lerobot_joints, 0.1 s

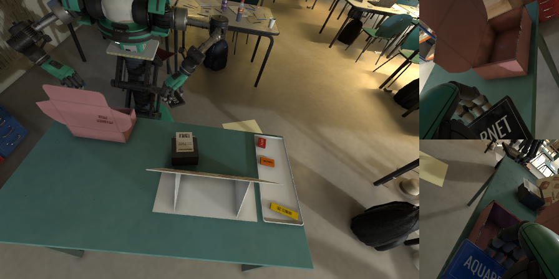R joints 62 47 -46 104 94 -82 -41, 470 -114 946, 0 0 -100, 4 100 0, 50, tips 15 12 124, 21 77 125, 4 76 125, -13 76 122, -27 74 109. L joints 91 91 -83 111 113 -60 -41, 441 334 952, 0 0 -100, -58 82 0, 69, tips 15 -5 125, 21 -89 126, 4 -89 125, -13 -89 122, -26 -83 111. Torso joints 231. Base. Camera 1160 479 1557, -62 6 -78, -6 99 13
{"right_j1.pos": 62.3, "right_j2.pos": 46.5, "right_j3.pos": -46.3, "right_j4.pos": 104.0, "right_j5.pos": 94.0, "right_j6.pos": -81.9, "right_j7.pos": -40.6, "right_grip.pos": 52, "right_thumb_x.pos": 14.8, "right_thumb_y.pos": 11.9, "right_thumb_z.pos": 124.3, "right_index_x.pos": 21.4, "right_index_y.pos": 76.8, "right_index_z.pos": 125.2, "right_middle_x.pos": 3.8, "right_middle_y.pos": 76.3, "right_middle_z.pos": 125.2, "right_ring_x.pos": -12.7, "right_ring_y.pos": 76.3, "right_ring_z.pos": 122.0, "right_little_x.pos": -27.1, "right_little_y.pos": 73.6, "right_little_z.pos": 109.2, "left_j1.pos": 91.2, "left_j2.pos": 90.9, "left_j3.pos": -83.3, "left_j4.pos": 111.3, "left_j5.pos": 113.1, "left_j6.pos": -60.2, "left_j7.pos": -40.6, "left_grip.pos": 72, "left_thumb_x.pos": 14.5, "left_thumb_y.pos": -5.2, "left_thumb_z.pos": 124.7, "left_index_x.pos": 20.6, "left_index_y.pos": -88.9, "left_index_z.pos": 125.7, "left_middle_x.pos": 4.1, "left_middle_y.pos": -89.3, "left_middle_z.pos": 125.4, "left_ring_x.pos": -13.2, "left_ring_y.pos": -89.1, "left_ring_z.pos": 122.0, "left_little_x.pos": -26.2, "left_little_y.pos": -82.5, "left_little_z.pos": 110.9, "t1.pos": 230.9, "forward.pos": 0.0, "left.pos": 0.0, "turn_left.pos": 0.0}

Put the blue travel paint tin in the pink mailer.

{"right_j1.pos": 63.0, "right_j2.pos": 44.3, "right_j3.pos": -47.2, "right_j4.pos": 101.8, "right_j5.pos": 93.0, "right_j6.pos": -81.9, "right_j7.pos": -40.9, "right_grip.pos": 36, "right_thumb_x.pos": 14.1, "right_thumb_y.pos": 33.8, "right_thumb_z.pos": 120.6, "right_index_x.pos": 21.1, "right_index_y.pos": 67.6, "right_index_z.pos": 124.0, "right_middle_x.pos": 4.1, "right_middle_y.pos": 67.4, "right_middle_z.pos": 122.6, "right_ring_x.pos": -12.6, "right_ring_y.pos": 72.7, "right_ring_z.pos": 121.1, "right_little_x.pos": -27.1, "right_little_y.pos": 73.4, "right_little_z.pos": 109.2, "left_j1.pos": 91.2, "left_j2.pos": 90.9, "left_j3.pos": -83.3, "left_j4.pos": 111.2, "left_j5.pos": 113.2, "left_j6.pos": -60.2, "left_j7.pos": -40.7, "left_grip.pos": 56, "left_thumb_x.pos": 14.5, "left_thumb_y.pos": -25.1, "left_thumb_z.pos": 123.7, "left_index_x.pos": 20.9, "left_index_y.pos": -78.0, "left_index_z.pos": 125.8, "left_middle_x.pos": 4.5, "left_middle_y.pos": -83.2, "left_middle_z.pos": 125.0, "left_ring_x.pos": -13.3, "left_ring_y.pos": -86.1, "left_ring_z.pos": 122.0, "left_little_x.pos": -27.9, "left_little_y.pos": -86.1, "left_little_z.pos": 109.6, "t1.pos": 230.9, "forward.pos": -0.1, "left.pos": -0.2, "turn_left.pos": 0.0}
